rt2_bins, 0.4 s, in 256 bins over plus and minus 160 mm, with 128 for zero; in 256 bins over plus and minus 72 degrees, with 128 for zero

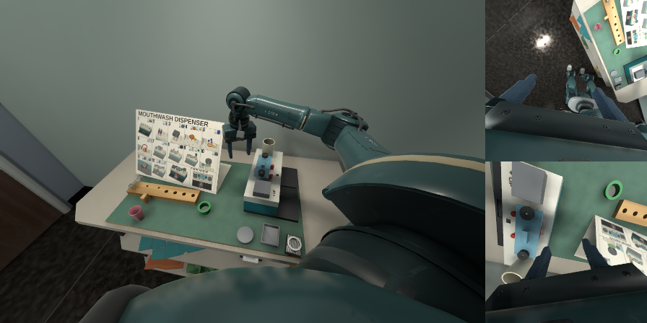R 505 -319 223, 0 0 -100, 31 95 0, 61. L 393 278 620, 0 0 -100, 0 -100 0, 110. Base. Head -35 42. Camera 98 -48 618, 61 -43 -67, -57 -82 0

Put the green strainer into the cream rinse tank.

0 123 190 92 127 128 141 114 128 128 128 128 128 128 0 128 128 128 128 128
